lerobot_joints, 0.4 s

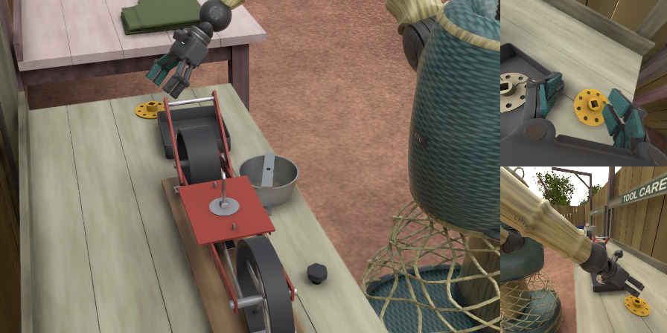R joints 166 51 -12 119 -24 -1 140, 708 -470 93, 69 27 -67, 36 -93 0, 81. Torso joints 437. Camera 857 1092 861, -20 -81 -55, -97 24 0
{"j1.pos": 165.7, "j2.pos": 50.8, "j3.pos": -12.5, "j4.pos": 119.3, "j5.pos": -24.1, "j6.pos": -1.5, "j7.pos": 139.6, "grip.pos": 72, "t1.pos": 437.1}

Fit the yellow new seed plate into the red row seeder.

{"j1.pos": 165.2, "j2.pos": 52.4, "j3.pos": -12.6, "j4.pos": 116.1, "j5.pos": -23.7, "j6.pos": -3.1, "j7.pos": 138.5, "grip.pos": 72, "t1.pos": 437.1}
